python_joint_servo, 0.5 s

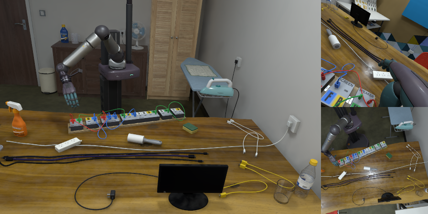R joints 41 53 -36 89 -96 -67 77, 400 -414 947, 9 22 -97, 99 -15 6, 96, tips 15 -30 112, 21 124 113, 4 125 113, -13 124 110, -29 120 89. Torso joints 735. Base. Camera 1890 -714 1647, -76 48 -43, 51 86 7
arm.servo_j([0.724, 0.926, -0.628, 1.551, -1.674, -1.166, 1.336])
arm.gripper.move(0.096)
arm.move_thumb(0.015, -0.030, 0.112)
arm.move_index(0.021, 0.124, 0.113)
arm.move_middle(0.004, 0.125, 0.113)
arm.move_ring(-0.013, 0.124, 0.110)
arm.move_little(-0.029, 0.120, 0.089)
torso.move(0.735)
base.move(0.000, 0.000, 0.000)

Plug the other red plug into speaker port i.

arm.servo_j([0.786, 1.089, -0.617, 1.388, -1.674, -1.164, 1.387])
arm.move_index(0.022, 0.125, 0.112)
